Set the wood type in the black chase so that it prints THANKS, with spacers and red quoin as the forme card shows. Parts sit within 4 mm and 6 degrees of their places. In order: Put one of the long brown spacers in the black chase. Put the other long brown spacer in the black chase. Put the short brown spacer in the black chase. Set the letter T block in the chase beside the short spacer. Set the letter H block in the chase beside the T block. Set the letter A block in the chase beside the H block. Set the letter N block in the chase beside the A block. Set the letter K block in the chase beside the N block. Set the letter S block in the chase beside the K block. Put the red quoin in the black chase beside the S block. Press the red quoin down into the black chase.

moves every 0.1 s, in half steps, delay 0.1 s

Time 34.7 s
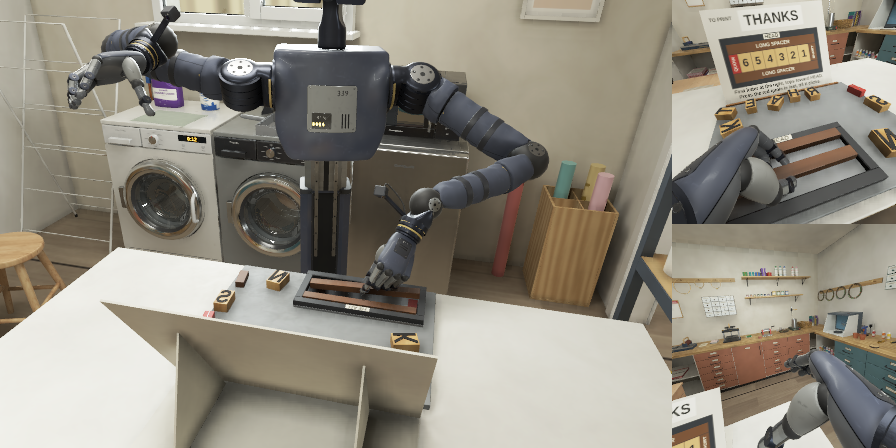C527 R407544460526564428424467444096t515488623i521606624m504606625r487607622l472604602e366538572 L524642467450586510518499598006t515468624i516439626m507455563r490458556l478458551e622587524

L494500501
L494502501500500502500
L497504503501500504500
L498506502501500506500
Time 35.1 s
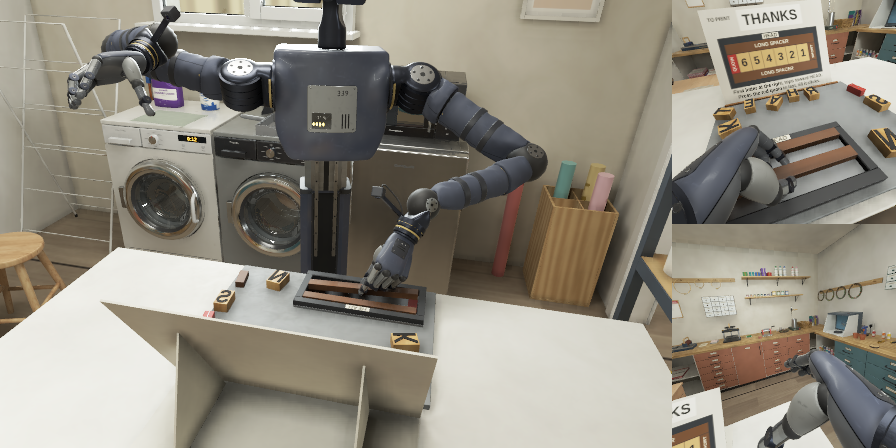C527 R407544460526564428424467444096t515488623i521606624m504606625r487607622l472604602e366538572 L523642467451586510517499598006t515468624i516439625m507455563r490458556l478458551e622588524

L500508500502500508500
L500506500501500506500
L500502502
hold
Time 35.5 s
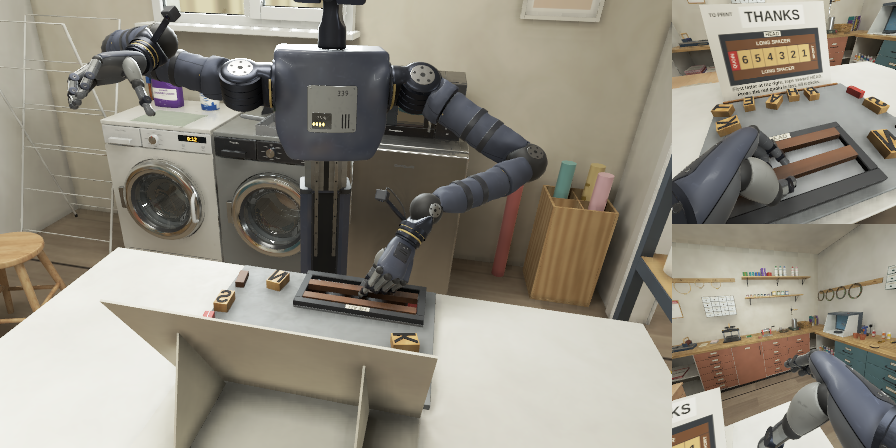C527 R407544460526564428424467444096t515488623i521606624m504606625r487607622l472604602e366538572 L523644467447584510517499598006t515468624i516439625m507455563r490458556l478458551e622589525

hold
hold
L498498500504500501500t501492498i501509498
L498496498510500500500t501500500i500501500
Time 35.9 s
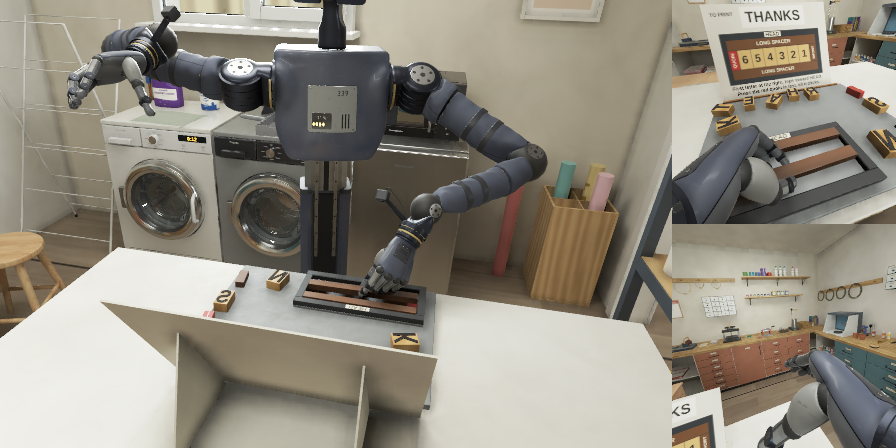C527 R407544460526564428424467444096t515488623i521606624m504606625r487607622l472604602e366538572 L523644467447584511517499598006t515468624i516439626m507455563r490458556l478458551e622589525

L497494497520500496500t500501500i500499500
L499494494527502492500t500503500i500498500
L499492494531502491500t500503500i500497500e486466456
L500492500533500493500t500506500i500494500m500500502r500501502l500501501
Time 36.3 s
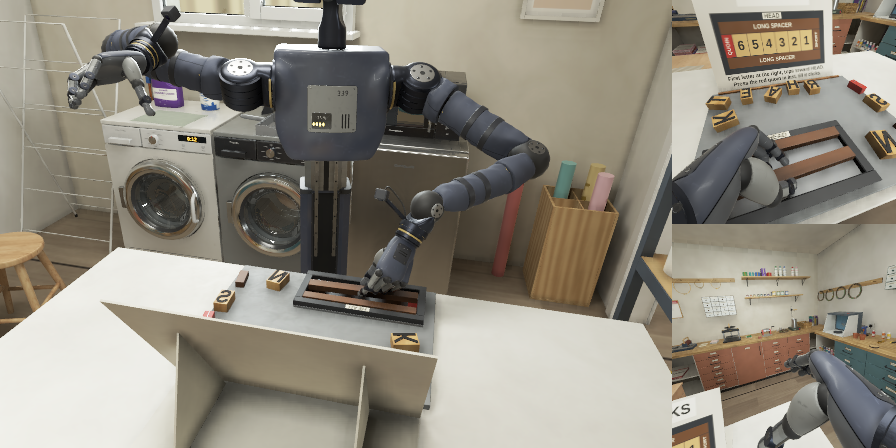C527 R407544460526564428424467444096t515488623i521606624m504606625r487607622l472604602e366538572 L523643467449583524518482597010t515471625i515436626m507455563r490458556l478458551e621585520

L503494512529500494500m500503504r500503503l501502505
L507496523522500495500m500502507r500501506l500501503
L507498525t501501500m499501507r500501504l501502503
L505500522i500500499m499499506r500500503l501502503
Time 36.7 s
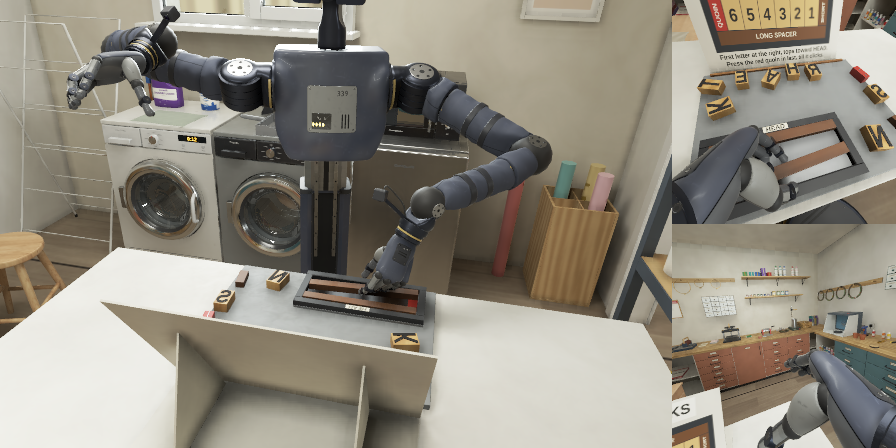C527 R407545460526564428424467444096t515488623i521606624m504606625r487607622l472604602e366538572 L523641470452579539516464592017t515476625i515430626m507458569r490460561l478460555e619581515

L503500516m500500502r500500502
L502500510m500499502r500500502l500500502
L500500502t500499500m500499502r500500502l500500502
L499498496502500500500r500500502
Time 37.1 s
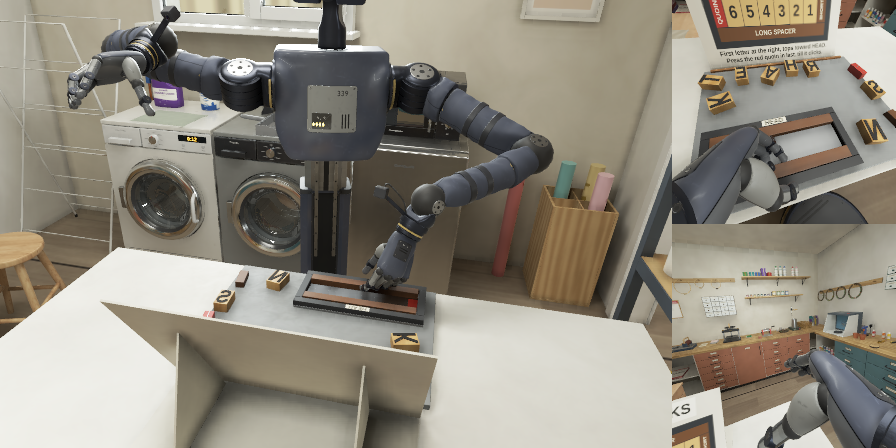C527 R407544460526564428424467444096t515488623i521606624m504606625r487607622l472604602e366538572 L524641473452579539516464592018t515476625i515430625m506457573r490460564l479461558e620580517

L499488494i499501500r500500502l500500501
L499478494l500499501
L499470494i500501500
L499470496
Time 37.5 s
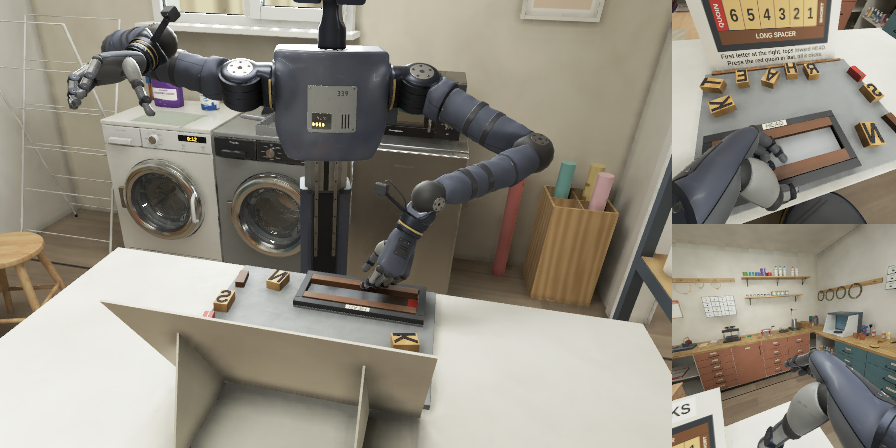C527 R407544460526564428424467444096t515488623i521606624m504606625r487607622l472604602e366538572 L524638472453578540516463592017t516475625i515430625m506456574r490460566l479461559e620580516

L500482498
L500494500
hold
hold
L488500503493508497500t500503500i500497500
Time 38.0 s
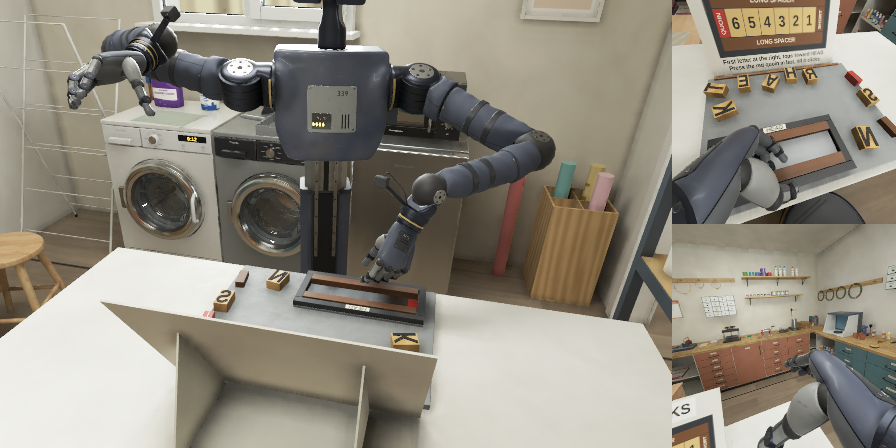C527 R407544460526564428424467444096t515488623i521606624m504606625r487607622l472604602e366538572 L524635472453578540516463592017t515475625i515430625m506456574r490460566l479461560e620578515

L474498503484516493500
L462498506479520490500
L457498507477524489500e473500469
L455496508475526489500e468498466
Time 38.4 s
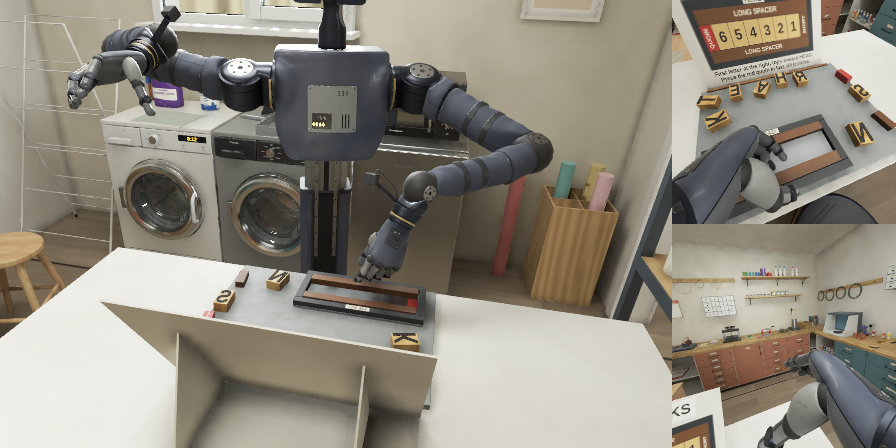C527 R407544460526564428424467444096t515488623i521606624m504606625r487607622l472604602e366538572 L519635472460584537524471593021t515478625i515428625m506456574r490460566l479461560e617579512

L454494506475526489500
L455496508477524489500
L455496508476524491500
L455494508476526491500
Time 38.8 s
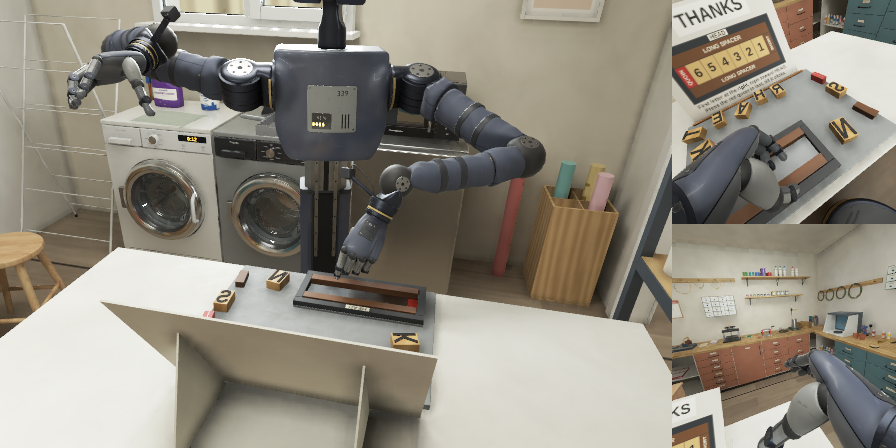C527 R407544460526564428424467444096t515488623i521606624m504606625r487607622l472604602e366538572 L510634473474593527540485591021t515478625i515427625m506456574r490460566l479461560e610579505

L455494510475526489500
L457494509475524489500
L457496509475524489500
L457496507475526489500e457496472
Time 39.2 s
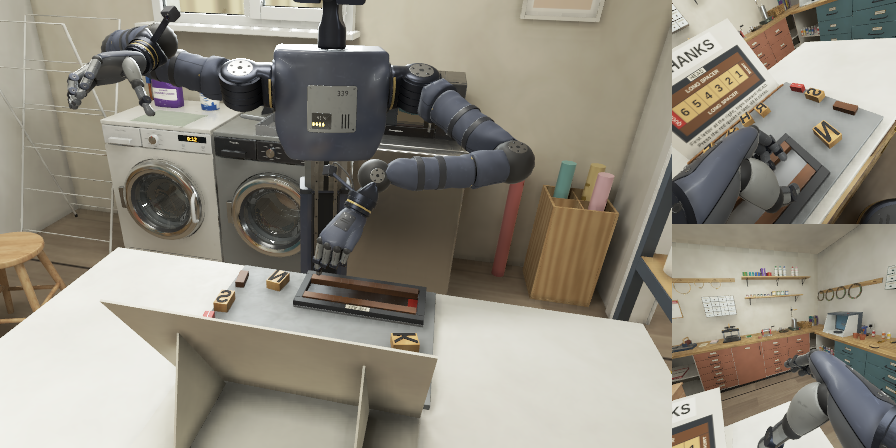C527 R407544460526564428424467444096t515488623i521606624m504606625r487607622l472604602e366538572 L500633475485598513556497583021t515478625i515427625m506456574r490460566l479461560e602580499

L455496508477526489500e455492471
L457498509477524489500e451494474
L457500509475524489500
L457500509476526491500
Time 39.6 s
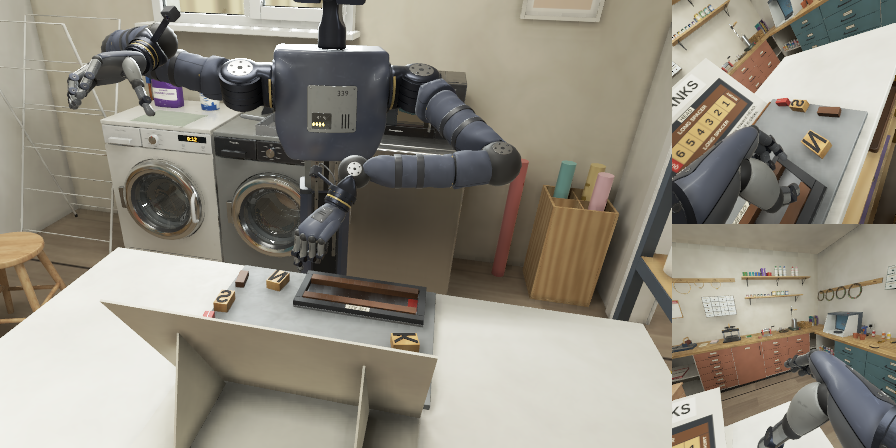C527 R407544460526564428424467444096t515488623i521606624m504606625r487607622l472604602e366538572 L491633476495600497571505571021t515478625i515427625m506456574r490460566l479461560e592579493

L457502509475526489500
L457504509475526489500
L457506509475526489500
L459506509476524491500
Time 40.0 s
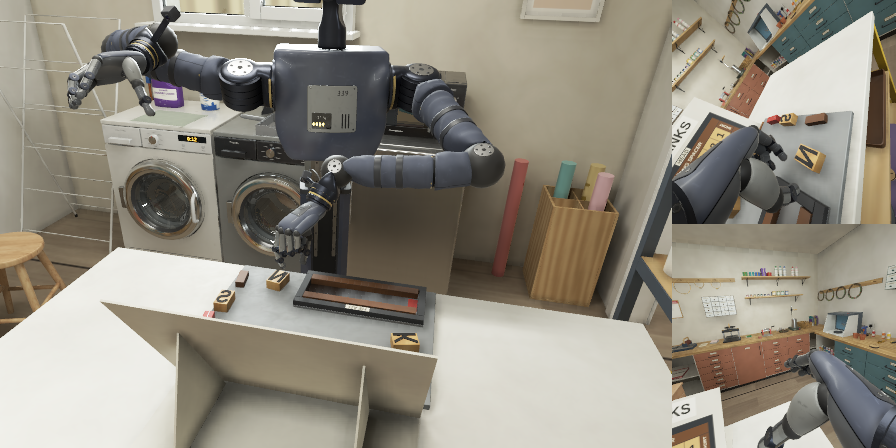C527 R407544460526564428424467444096t515488623i521606624m504606625r487607622l472604602e366538572 L482633477501598478584511554021t515478625i515427625m506456574r490460566l479461560e582579489

L459506509478524491500e452490486
L459506511477526489500
L457506509475526489500
L457506509475526489500
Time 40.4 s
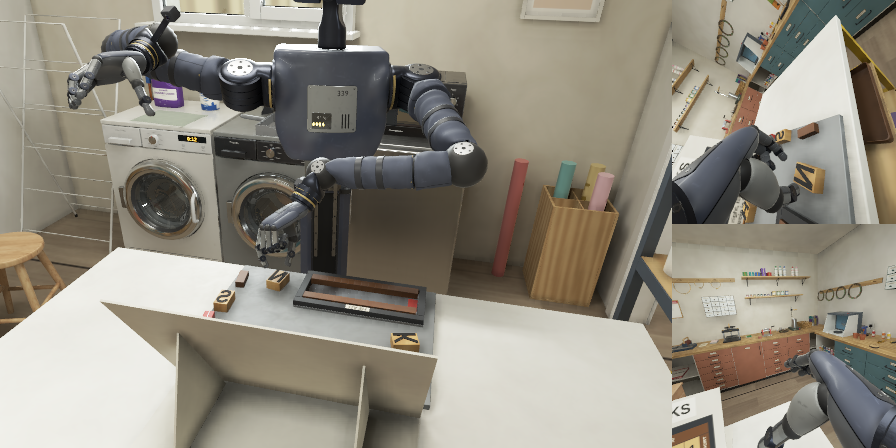C527 R407544460526564428424467444096t515488623i521606624m504606625r487607622l472604602e366538572 L473634478503592461593511535021t515478625i515427625m506456574r490460566l479461560e571577485

L459508509475526489500
L461508508476526491500
L461508508476524491500
L461510508477524489500e459504501
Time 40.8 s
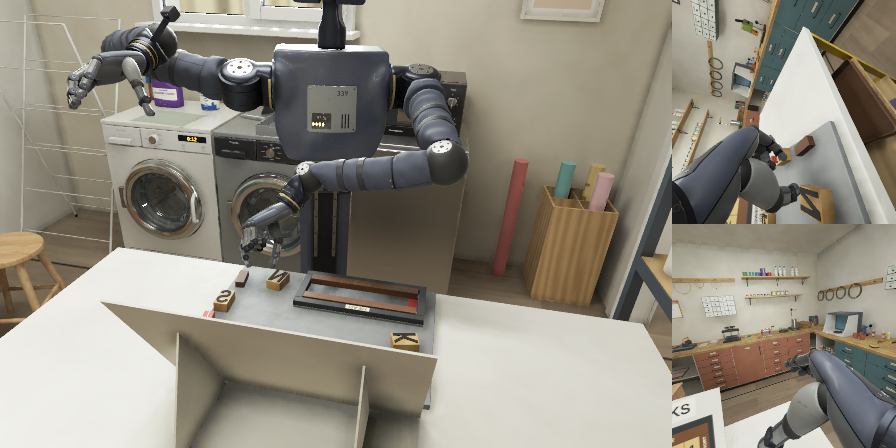C527 R407544460526564428424467444096t515488623i521606624m504606625r487607622l472604602e366538572 L463636479501583444599508514021t515478625i515427625m506456574r490460566l479461560e561576484

L463510508478524491500e466514505
L471510506482518494500e479522509
L480508504489512494500e488524509
L488504503493508497500e495520507
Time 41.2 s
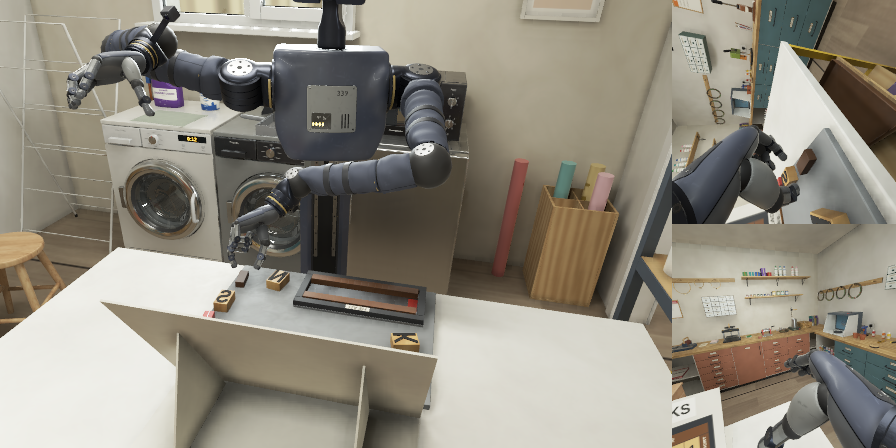C527 R407544460526564428424467444096t515488623i521606624m504606625r487607622l472604602e366538572 L455638480497573431600502497021t515478625i515427625m506456574r490460566l479461560e554579485

Le501512504
L498500500498502500500
L500500500
hold
